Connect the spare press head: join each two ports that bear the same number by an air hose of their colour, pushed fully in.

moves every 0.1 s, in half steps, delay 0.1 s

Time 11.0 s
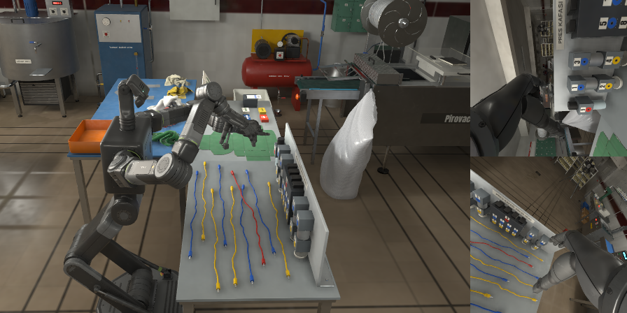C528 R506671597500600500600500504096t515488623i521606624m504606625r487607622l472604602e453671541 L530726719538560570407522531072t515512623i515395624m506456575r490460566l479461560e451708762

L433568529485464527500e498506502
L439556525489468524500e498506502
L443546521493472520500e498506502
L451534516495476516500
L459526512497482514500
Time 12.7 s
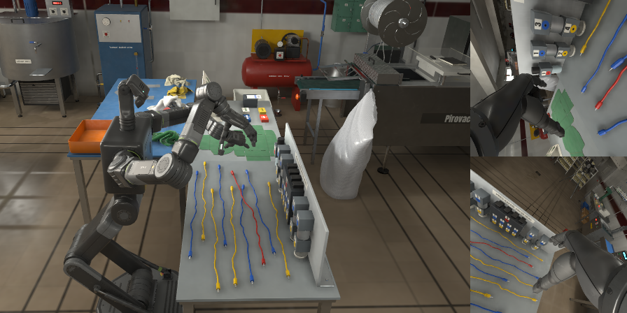C528 R506670597500600500600500504096t515488623i521606624m504606625r487607622l472604602e453671541 L508743726497572569400500496072t515512623i515395624m506456575r490460566l479461560e450711762

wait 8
L505514486500502498500t500497501i500508502
L511534472500506498500t500492502i500514502
L520556457500510500500t500489501i500516501e523522471
L524568449500512500500t500488501i500512500e526528465
L527578443500512500500t500490500i500510500e528536457
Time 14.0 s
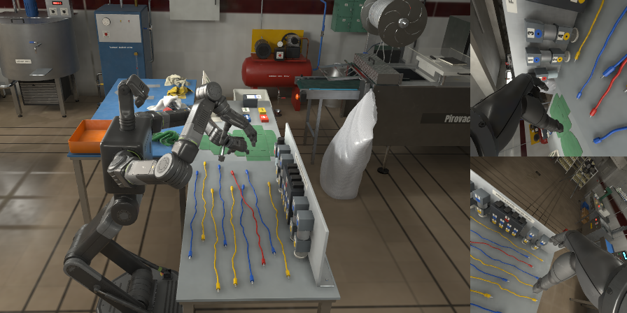C528 R506671597500600500600500504096t515488623i521606624m504606625r487607622l472604602e453671541 L513753719501572570400500502052t515501625i515411625m506456575r490460566l479461560e454715757

L524584445500512500500t500490500i500512500e524540459
L522586451500512498500t500490500i500512500
L520584457498510498500t500490500i500511500
L513572469498508498500t500491500i500512500
L507556482t500491500i500511500
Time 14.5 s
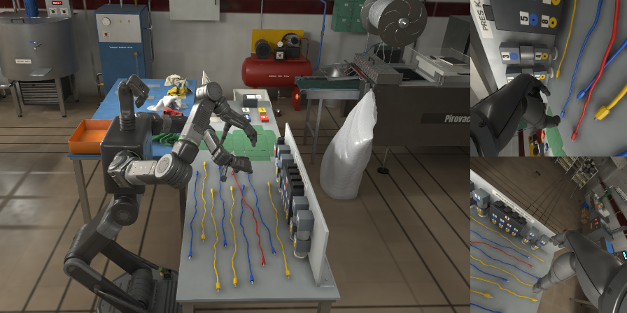C528 R506671597500600500600500504096t515488623i521606624m504606625r487607622l472604602e453671541 L518772708507572569400500510032t515488625i515426626m506456575r490460566l479461560e458724749

L502534494t500491500i500506500
L500518498t500490500i500504500
Lt500489500
L498502502t501488497i502514496m500500499r500500499l500500499
Lt500498500i500501500m500500499
